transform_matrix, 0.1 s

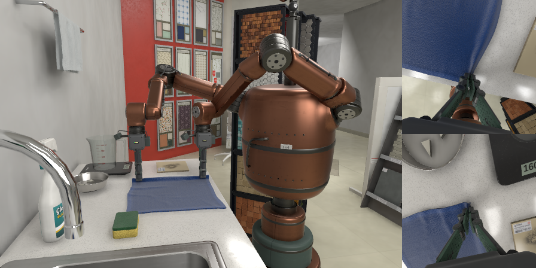R 531 -441 29, 0 0 -100, -73 -69 -1, 3. L 349 -246 29, 0 0 -100, -73 -69 0, 3. Camera 1275 392 421, -80 -56 -19, -57 82 0
right matrix: 0.686 -0.727 0.004 0.531 -0.727 -0.686 0.004 -0.441 0.000 -0.006 -1.000 0.029; gripper: 0.003
left matrix: 0.686 -0.728 0.004 0.349 -0.728 -0.686 0.000 -0.246 0.003 -0.003 -1.000 0.029; gripper: 0.003

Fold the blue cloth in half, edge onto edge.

right matrix: 0.687 -0.727 0.003 0.557 -0.727 -0.687 0.002 -0.416 0.000 -0.003 -1.000 0.066
left matrix: 0.685 -0.729 0.001 0.375 -0.729 -0.685 0.000 -0.222 0.000 -0.001 -1.000 0.066; gripper: 0.002
